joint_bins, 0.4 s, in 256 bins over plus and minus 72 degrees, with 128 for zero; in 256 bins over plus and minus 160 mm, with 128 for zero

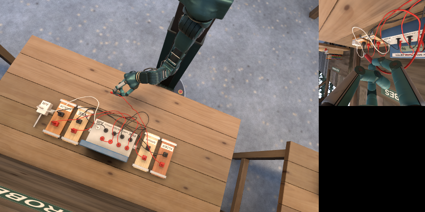R joints 17 2 136 -49 -107 -51, 418 -238 179, 67 -54 -51, 74 55 39, 16, tips 0 30 106, 8 5 150, -8 5 149. Torso joints 698. Base. Camera 726 -37 1194, -31 4 -95, -35 92 16

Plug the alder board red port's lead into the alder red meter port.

124 148 112 162 122 170 0 128 128 128 128 128 128 128 128 128 128 128 128 128
